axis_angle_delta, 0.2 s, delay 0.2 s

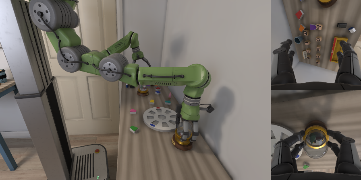R 554 -464 910, 0 0 -100, -30 -95 0, 57, tips 19 -36 146, 18 37 146, -18 37 146, -18 -36 146. L 568 196 1001, 31 0 -95, -93 22 -30, 126, tips 18 74 147, 18 -74 147, -18 -74 147, -18 74 147. Base. Camera 222 -845 1321, 25 87 -43, 96 -27 2

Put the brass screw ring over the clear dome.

right position: 0.0 0.0 -0.9; gripper: 4.1; thumb: 0.0 3.3 -1.1; index: 0.3 -4.8 -2.0; middle: 0.3 -4.8 -2.0; ring: 0.3 4.7 -1.9
left position: 0.0 0.0 0.0
base: 0.0 0.0 0.0
